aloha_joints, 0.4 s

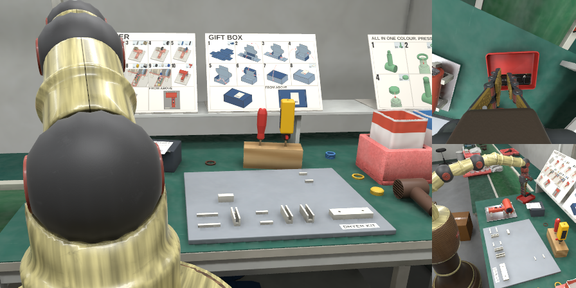R joints -27 64 9 35 0 72 -100, 782 381 80, 0 0 -100, 80 60 0, 13. Torso joints 316. Base. Camera -288 -150 475, 94 11 -32, 12 -99 1
[-0.467, 1.120, 0.150, 0.609, 0.006, 1.257, -1.753, 0.10, 0.316, 0.000, 0.000, 0.000]

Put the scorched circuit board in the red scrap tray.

[-0.468, 1.149, 0.173, 0.611, 0.006, 1.198, -1.752, 0.06, 0.316, 0.000, 0.000, 0.000]
